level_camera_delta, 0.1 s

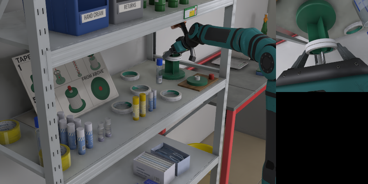R 170 602 1832, -48 64 60, -78 0 -62, 93. Base. Camera 715, 0 40 92, 100 0 0

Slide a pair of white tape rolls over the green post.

R500505499500500499489 B500500500
